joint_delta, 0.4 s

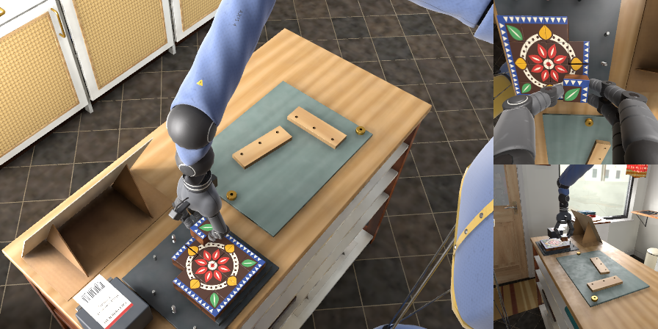R joints 98 15 -121 103 -61 1 -159, 687 17 105, -1 0 -100, 91 -42 0, 40, tips 0 -32 176, 15 31 178, -15 30 178. Torso joints 856. Base. Camera 396 609 1189, 18 -58 -79, -95 -31 1

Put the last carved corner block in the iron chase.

R498414493370515557452485t500513497i500489497m500489497 B500500500
